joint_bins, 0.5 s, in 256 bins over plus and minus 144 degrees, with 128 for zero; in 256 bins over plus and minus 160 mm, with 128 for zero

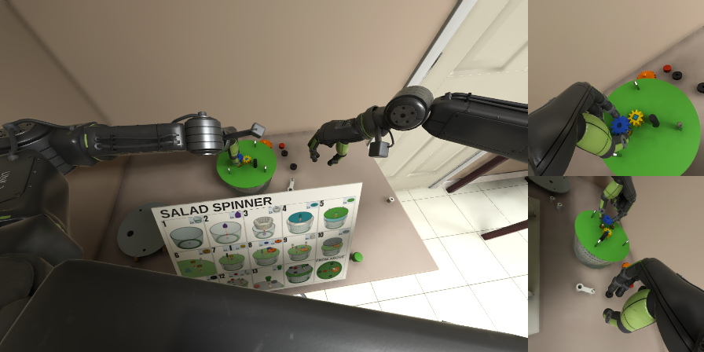R joints 96 49 -103 109 100 -44 -14, 454 -102 183, 0 0 -100, 36 93 0, 26, tips 15 26 124, 24 67 126, 7 67 126, -10 40 66, -21 39 59. L joints 73 49 -85 127 39 -85 96, 455 148 149, 4 -14 -99, -97 -24 -1, 15, tips 15 -26 124, 15 -66 125, 7 -45 63, -10 -42 56, -22 -41 51. Torso joints 447. Base. Head 9 56. Camera 94 11 604, 55 8 -83, 15 -99 0

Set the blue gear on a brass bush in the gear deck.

128 128 128 128 128 128 128 69 128 128 128 128 128 128 128 128 128 128 128 128 128 128 128 126 128 127 128 126 129 128 0 128 128 128 128 128 128 128 128 128 128 128 128 128 128 128 128 128 128 128 128 128
